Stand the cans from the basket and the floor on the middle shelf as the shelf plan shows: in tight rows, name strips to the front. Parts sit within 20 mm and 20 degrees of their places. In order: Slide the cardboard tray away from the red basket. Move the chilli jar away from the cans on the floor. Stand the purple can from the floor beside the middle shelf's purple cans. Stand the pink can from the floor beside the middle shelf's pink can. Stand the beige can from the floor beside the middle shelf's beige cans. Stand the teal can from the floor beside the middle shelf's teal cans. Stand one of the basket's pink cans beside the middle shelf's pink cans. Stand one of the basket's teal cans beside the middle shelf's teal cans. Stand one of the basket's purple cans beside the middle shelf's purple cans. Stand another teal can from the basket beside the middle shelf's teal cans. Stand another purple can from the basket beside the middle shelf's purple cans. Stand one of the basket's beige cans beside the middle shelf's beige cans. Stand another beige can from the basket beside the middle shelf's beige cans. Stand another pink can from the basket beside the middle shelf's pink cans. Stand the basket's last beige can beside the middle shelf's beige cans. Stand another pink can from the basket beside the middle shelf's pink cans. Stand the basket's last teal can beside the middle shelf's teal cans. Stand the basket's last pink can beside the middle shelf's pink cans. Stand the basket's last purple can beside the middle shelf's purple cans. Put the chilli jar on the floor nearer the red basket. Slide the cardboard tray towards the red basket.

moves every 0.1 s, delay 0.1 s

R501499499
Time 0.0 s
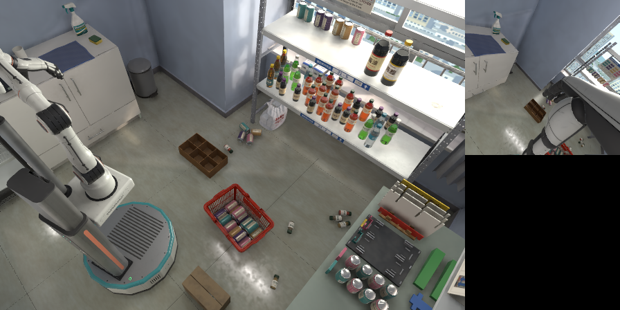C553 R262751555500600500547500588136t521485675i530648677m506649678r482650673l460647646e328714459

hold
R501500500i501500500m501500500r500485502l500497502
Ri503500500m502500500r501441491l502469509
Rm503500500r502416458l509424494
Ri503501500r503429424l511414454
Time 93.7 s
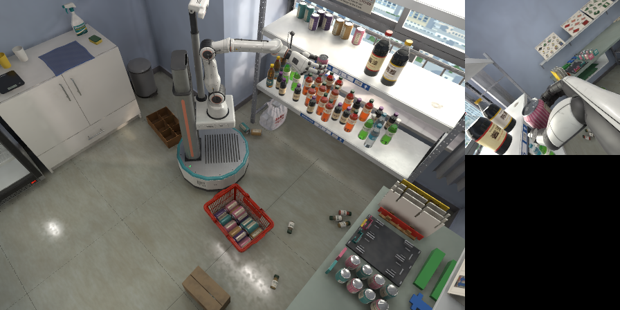C553 R640775633595526518518499402059t521526677i534605678m509606678r486561580l469559572e472769656

B548517527
B547517526
B540514522
B527510515
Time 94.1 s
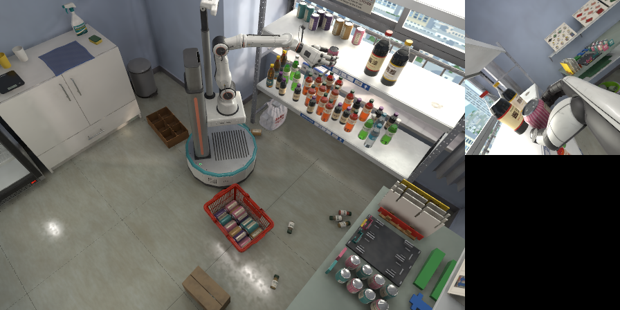C553 R663776657593527525526499403059t521526677i534605678m509606678r486561580l469559572e492769666

B511504507
hold
hold
hold
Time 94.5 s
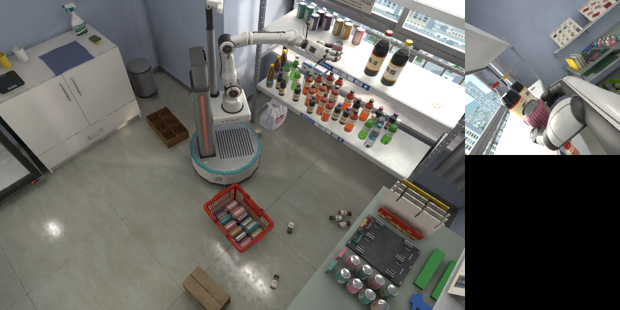C553 R666775663593526526528499404059t521526677i534605678m509606678r486561580l469559572e494769667

hold
hold
hold
hold
R498499499
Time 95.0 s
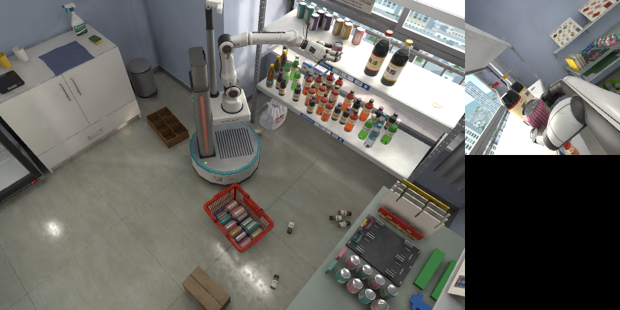C553 R667775663593527527528499404059t521526677i534605678m509606678r486561580l469559572e494769667

hold
R497498499
R497498499
R496499499
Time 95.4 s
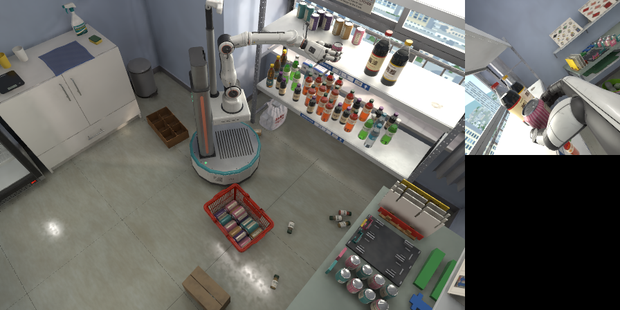C553 R666775662593527527528499404059t521526677i534605678m509606678r486561580l469559572e494769667

R496499499
R496499499
R497499498
R497499498
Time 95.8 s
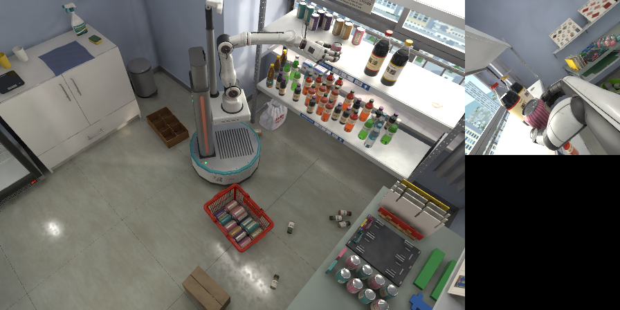C553 R665775662593527527528499404059t521526677i534605678m509606678r486561580l469559572e492769667

R496498499
R496498499
R496498499
R496498499
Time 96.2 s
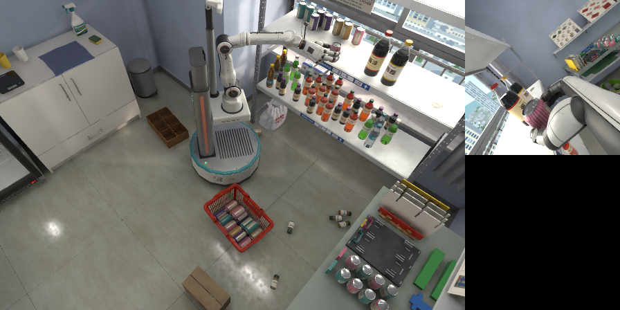C553 R663775661593527527528499404059t521526677i534605678m509606678r486561580l469559572e491769667

R497498499
R497499498
R497499498
R496499499
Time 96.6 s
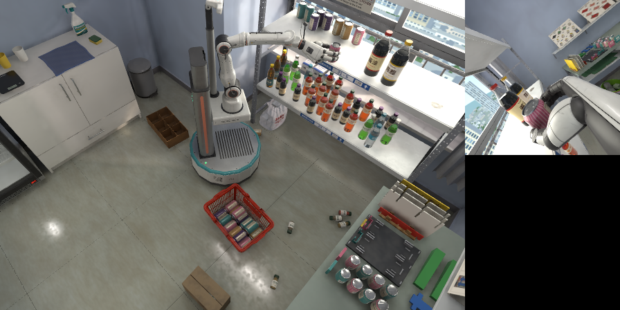C553 R662775661593527527528499404059t521526677i534605678m509606678r486561580l469559572e490769667

hold
R497499500
hold
R498498499500500499500
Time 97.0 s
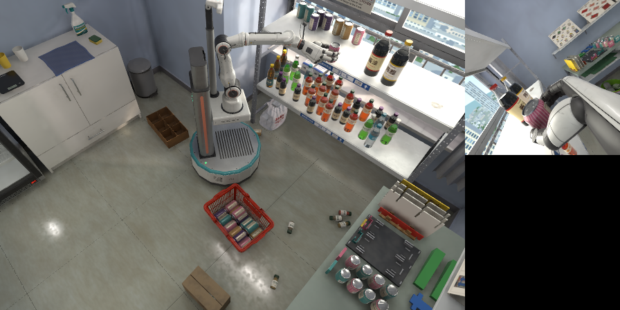C553 R661775661593527527528499404059t521526677i534605678m509606678r486561580l469559572e489770667

R498498499
hold
R499499500
hold
R499499501
R501499502
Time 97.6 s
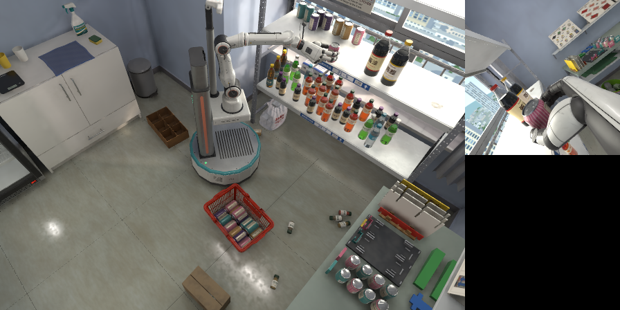C553 R661775661593526527528499404059t521526677i534605678m509606678r486561580l469559572e488770667

R507499508
R514500515
R522500522
R528501528
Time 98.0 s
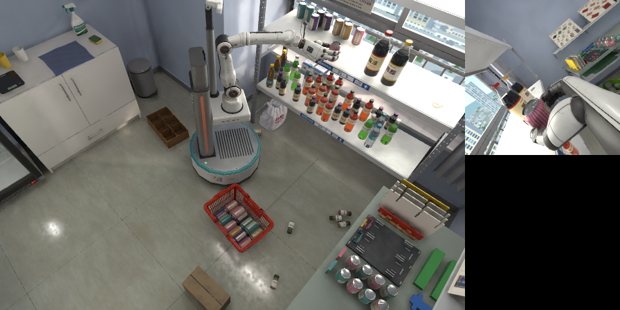C553 R665775666593526527528499404059t521526677i534605678m509606678r486561580l469559572e495769667

R530502531
R530502531
R528503529
R529504529
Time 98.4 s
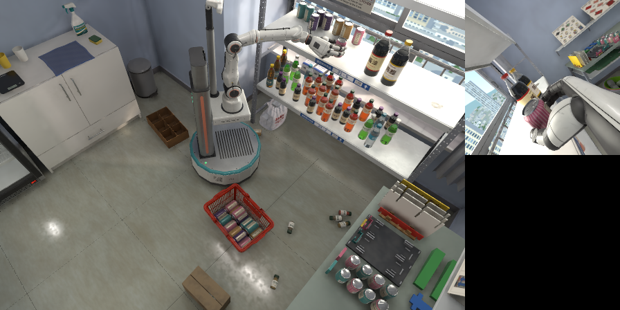C553 R679776679593526526527499404059t521526677i534605678m509606678r486561580l469559572e511768670

R529505529
R528507530
R527507529
R526507527
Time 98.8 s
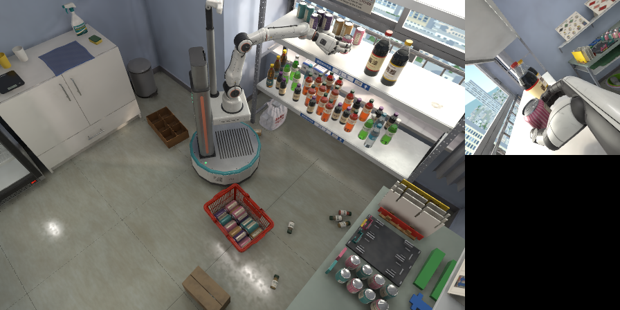C553 R692780692593527526527499404059t521526677i534605678m509606678r486561580l469559572e526771675

R520505521
R513503514
R505499506
hold
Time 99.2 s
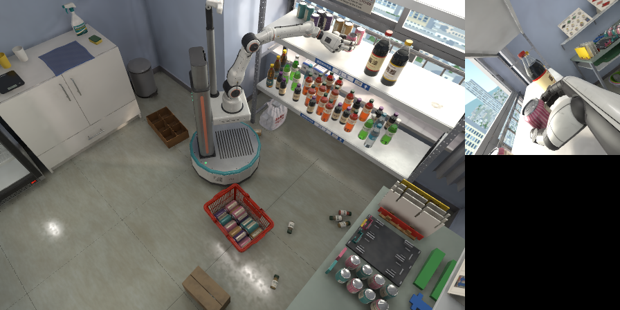C553 R701783701593526526527499404059t521526677i534605678m509606678r486561580l469559572e535774679

hold
hold
hold
hold
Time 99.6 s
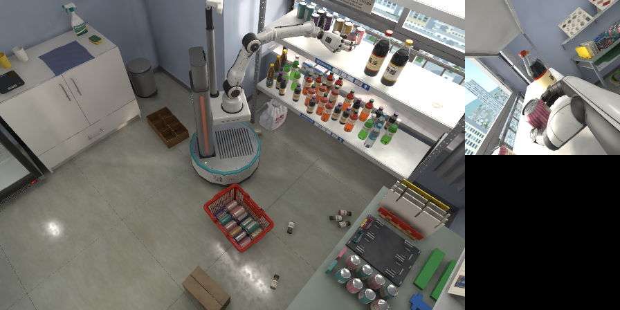C553 R701783701593526527528499404059t521526677i534605678m509606678r486561580l469559572e534774679

hold
R498497498
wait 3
R508501503
R518503506500501500500
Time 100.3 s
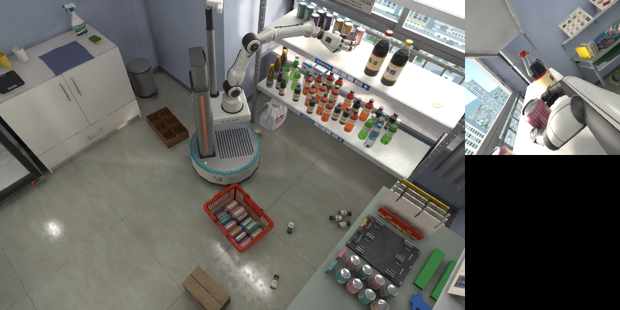C553 R701782701593526527528499404059t521526677i534605678m509606678r486561580l469559572e535774680

R526506508500502500500
R528505509500502500500
R529505510500502499500
R529506510500503499500
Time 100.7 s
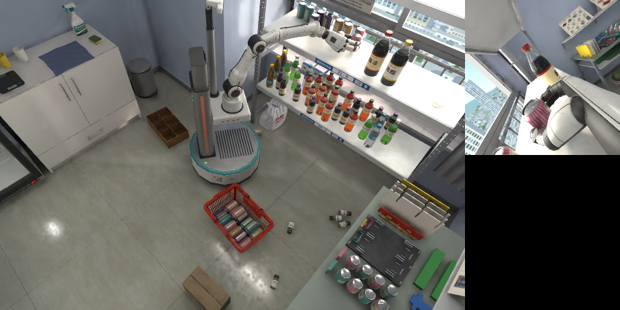C553 R713785705593527524525499403059t521526677i534605678m509606678r486561580l469559572e549782685

R528505509
R524504508500502499500
R518504505
R513504504
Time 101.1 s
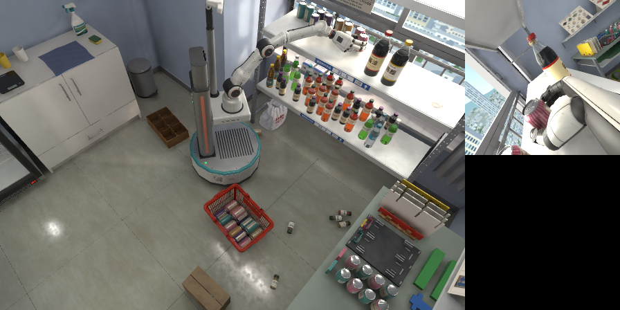C553 R725788708594527521522499402059t521526677i534605678m509606678r486561580l469559572e562793691

R508504501
R505505500499501499500
R503505500
R501505500
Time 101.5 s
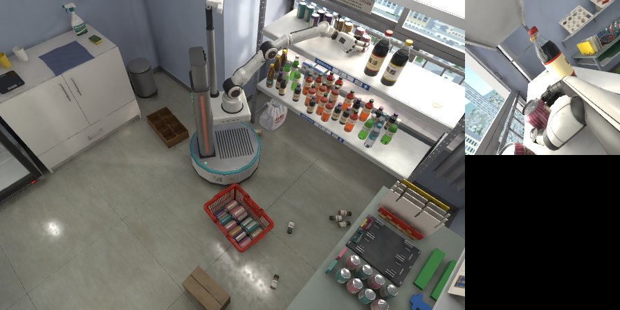C553 R729791709594527520521498402059t521526677i534605678m509606678r486561580l469559572e566797692

R499502499
hold
hold
hold
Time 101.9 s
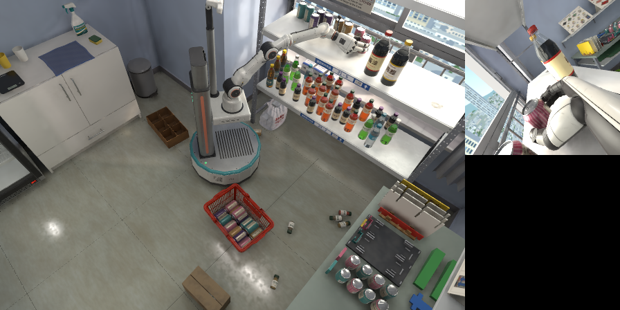C553 R730792710595526520521498402059t522526677i534605678m509606678r486561580l469559572e566797692

Rt501520497i499490499m500490498
R499499500t499500500i500499500m500499500
Rt500499500i500501500m500501500
R499500500t500499500i500501500m500502500
R499499499t500499500i500502500m500502500
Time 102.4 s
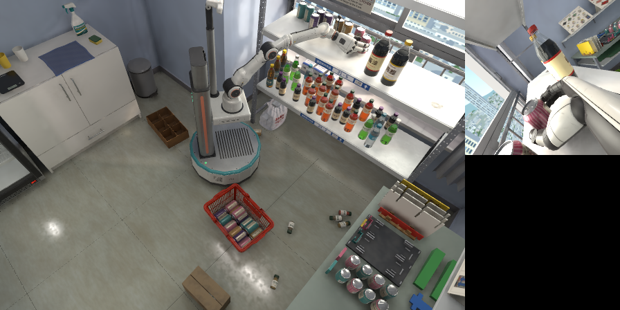C553 R730793710594526520521498402063t522523677i534607678m509608678r486561580l469559572e566797692

Rt500498500i500502500m500502500
R499497499t500493499i500508499m500507499r500497504l501498503
R498497498t500495500i500507500m500506500r500496505l501496505
R490498497i500504500m500503500r500498509l501497508
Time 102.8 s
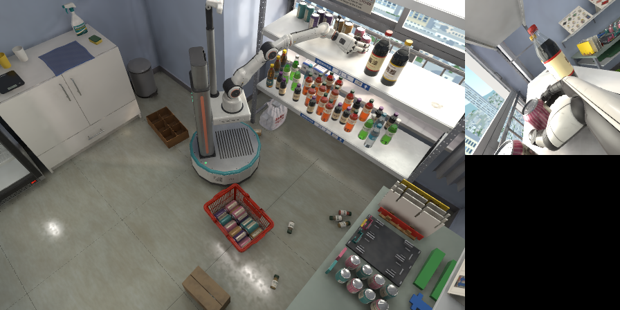C553 R730792710594526520521498402072t522519676i534612678m509613678r486559582l469558574e566797692

R482499495t499500500r500499506l500499504
R478498493500498500500l501500502
R480499490499495501500t500504500i500497500m500497500r500499506l501500505
R487499489499491502500t500509500i500492500m500492500
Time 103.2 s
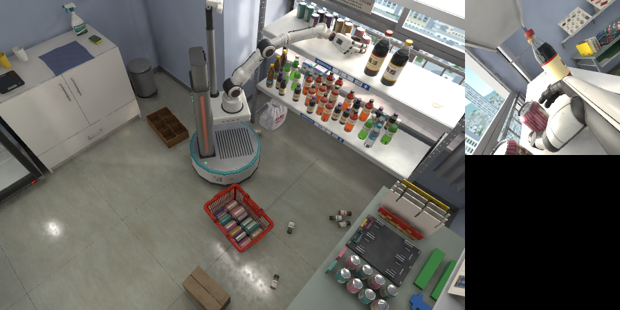C553 R723792708594526522523498403075t521518676i534614678m509614678r486557589l470556580e556787688

R493500489500487502500t500512500i500488500m500487500r500500504
R497500489501485502500t500511500i500488500m500488500l500500501
R499500489500485503500t500508500i500494500m500494500
R500499490499486503500t500502500i500496500m500497500
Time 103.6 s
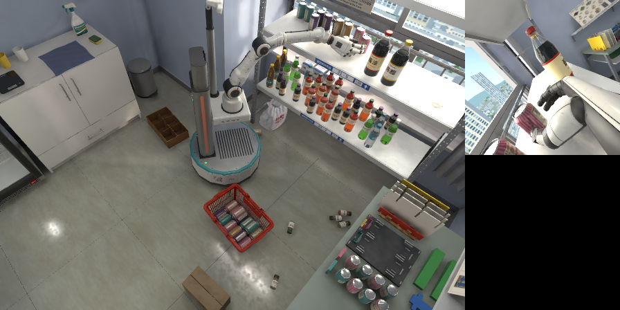C553 R720793705588528539541498409049t521530677i534601678m509600678r486557594l470555584e549781680

R501499491500487502500t500502500
R501500493500489501500t500502499i499496499m500497499r500500499
R500499494500492501500t500501500i500500499m500500499r500501500
R500498496499494501500t500501500i500501500m500501500r500501500
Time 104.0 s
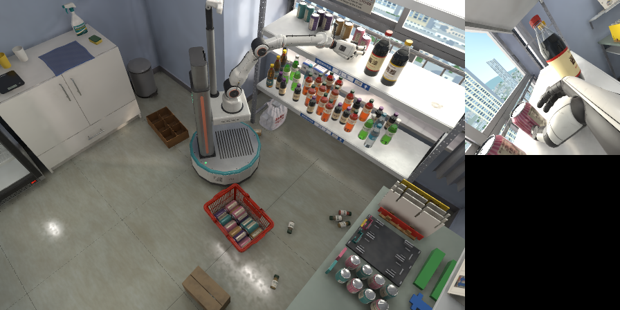C553 R720794702579531554557499418043t522534676i533598678m509598678r486557594l470555584e548780676

R500497497499495500500r500500501
R501499497500496500500
R501499496500496500500
R500499497500496500500
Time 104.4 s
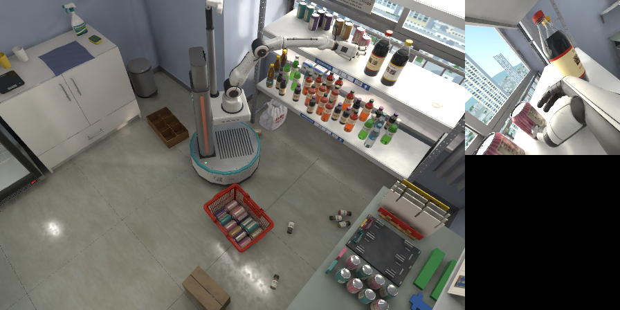C553 R721793701574531559562499422045t522534676i534600678m509599678r486557594l470555585e549780674

R500499497500496500500r500500499
R500499498500497501500
R500499498500497501500
R500499499500497500500
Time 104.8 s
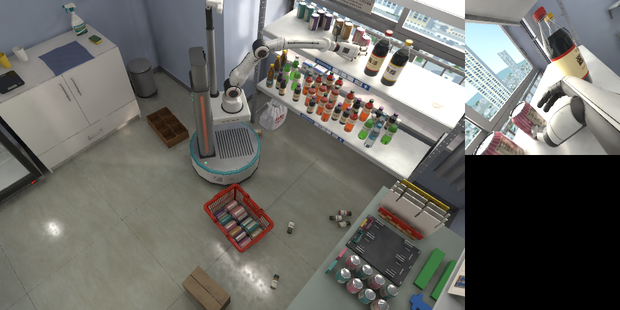C553 R721793701571532563567500425045t522534676i534600678m509599678r486557594l470555585e550781673

R501499498500497500500
R500499498500497500500
R500499497500497500500
R501499498499497500500
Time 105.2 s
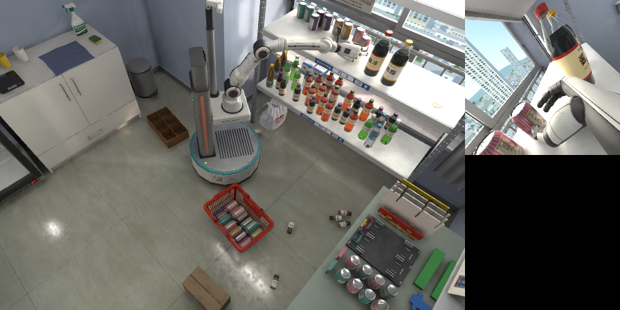C553 R721793700568532566570500429045t522534676i534600678m509599678r486557594l470555585e551781672

R501499498499496500500
R501499499500495500500
R502499498500495501500
R503500498500495501500
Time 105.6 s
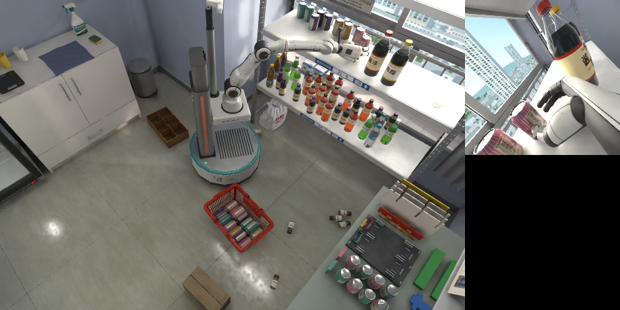C553 R722793700563533570574499433045t522534676i534600678m509599678r486557594l470555585e553783670

R503499499500494500500
R504499499500493500500
R504499499500493500500
R504498502
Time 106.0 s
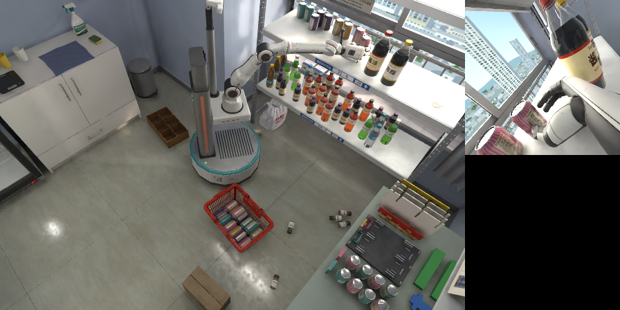C553 R724794700556534576580500440045t522534676i534600678m509599678r486557594l470555585e558786668

R504498506
R504498509
R505500509500500500500
R507499512
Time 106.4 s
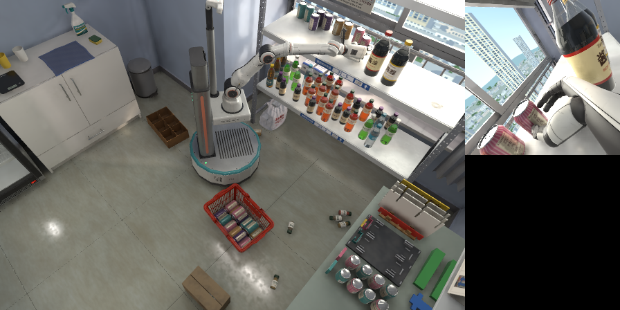C553 R726794703554534577582500442045t521534676i534600678m509599678r486557594l470555585e561788669

R509499515i500499500
R509499515
R508499513
R506499511
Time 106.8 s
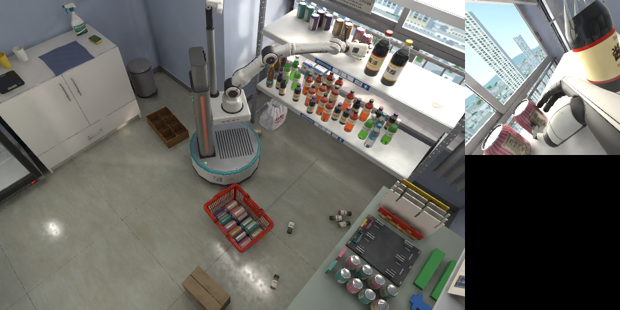C553 R730794709554535577582500443045t521533676i534600678m509599678r486557594l470555585e566793672

R505499509
R504498506
R503499505
R502499505
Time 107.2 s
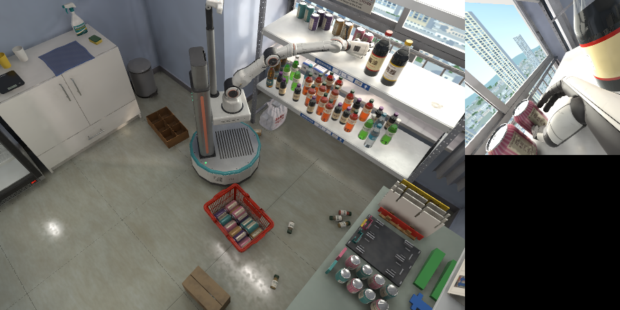C553 R733794713554534577582500443045t521533676i534599678m509599678r486557594l470555585e569796673

R502499505
R501499503i499499499
hold
Rt500501501
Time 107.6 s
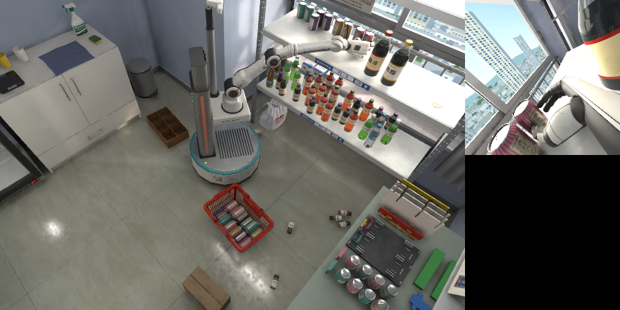C553 R734794714554534577582500442045t521533676i533599678m509599678r486557594l470555585e570797674

Ri500499500
Rt500497500i500503500m500503500
R496499494t500496500i501504501m500504500
R492499489t500496500
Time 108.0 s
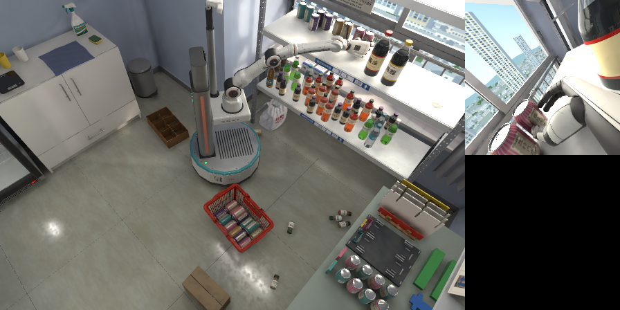C553 R734794714554534577582500442049t521531677i533601678m509602678r486557594l470555585e569796673

R487498483t500498500
R484497480
R478494474
R473491470
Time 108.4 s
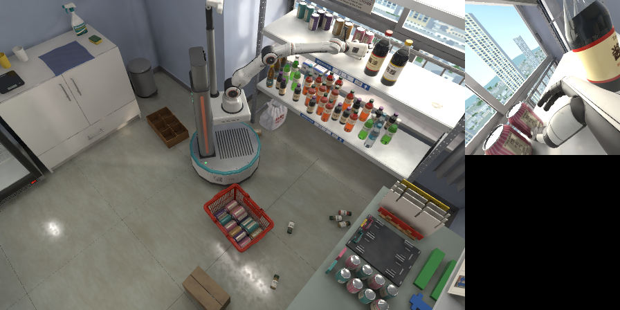C553 R727793705555534577582500442053t521529677i534603678m509603678r486557594l470555585e561788670

R469487467
R466485466
R465484466
R465484466
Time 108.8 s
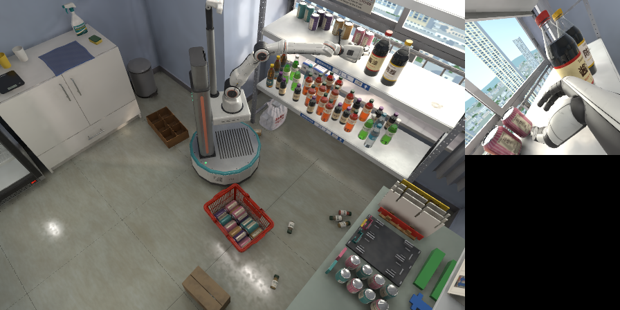C553 R713787690555533577581500442053t521529677i534603678m509603678r486557594l470555585e546779665

R466485466
R465486465
R465486465
R465487466
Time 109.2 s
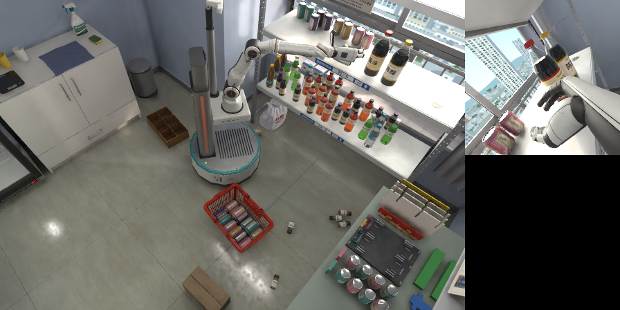C553 R698781675555534576581500442053t521529677i534603678m509603678r486557594l470555585e533773663

R464490465
R464493465
R466495467
R470496471
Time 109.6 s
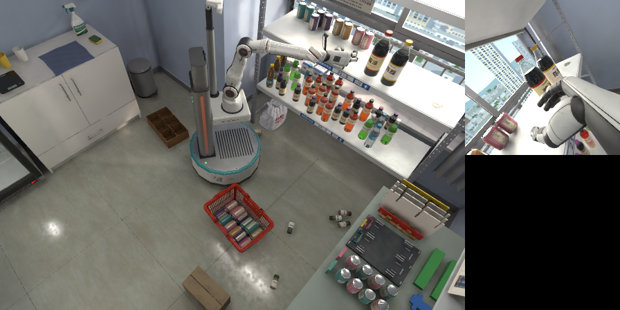C553 R682778660555534576581500442053t521529677i534603678m509603678r486557594l470555585e522770662

R478497478
R485498485
R493499493
R498499498
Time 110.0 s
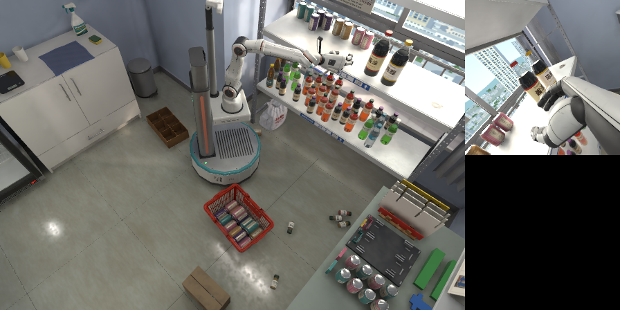C553 R675777653555534577582500442053t521529677i534603678m509603678r486557594l470555585e518769662

hold
hold
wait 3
R499500501
hold
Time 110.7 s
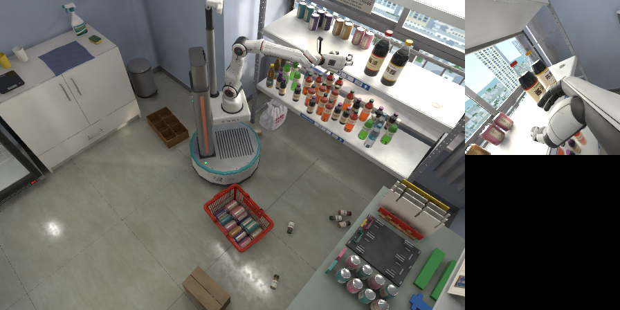C553 R675777653554534577582500442053t521529677i534603678m509603678r486557594l470555585e518769662

hold
hold
B496500496
B486500483
B473501465
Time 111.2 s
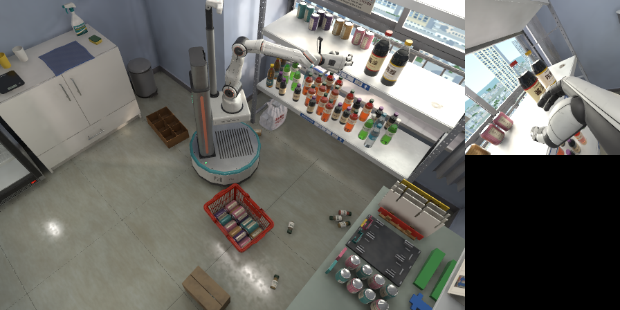C553 R675778651555535576581500442053t521529677i534603678m509603678r486557594l470555585e516769661

B461501450
B455502443
B453502440
B457502444
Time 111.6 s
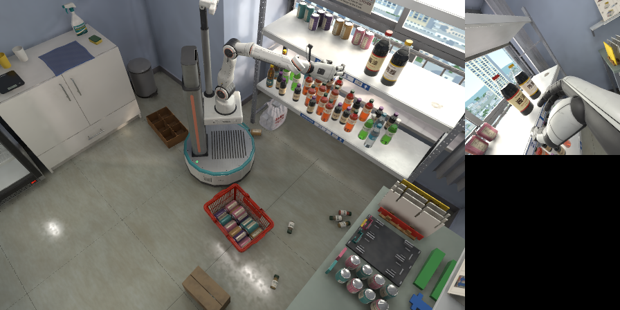C553 R652777621566534567571500430053t521529677i534603678m509603678r486557594l470555585e496769655

B466501456
B479501472
hold
hold
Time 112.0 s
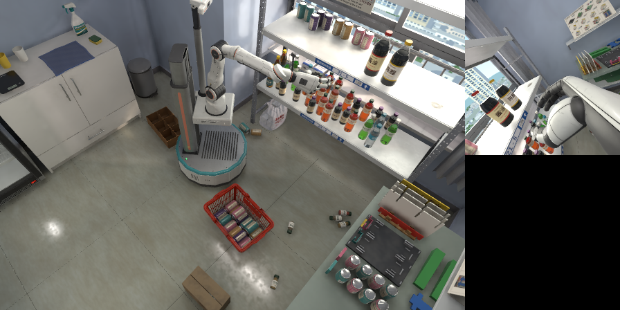C553 R633777601573534559563500422053t521529677i534603678m509603678r486557594l470555585e485769653

hold
R499499500
hold
hold
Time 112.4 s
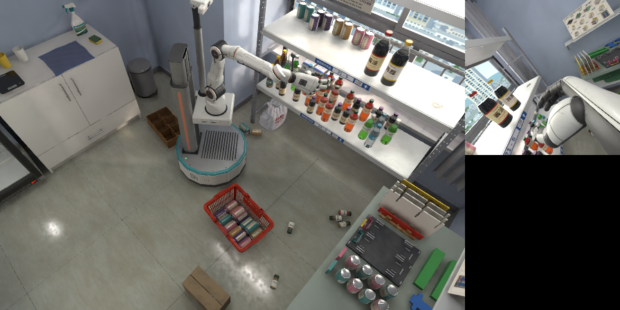C553 R634778601573534559563500422053t521529677i534603678m509603678r486557594l470555585e485769653

hold
R499500500
R499505500e500505500
R499512500e500513500
R499519501e500519500
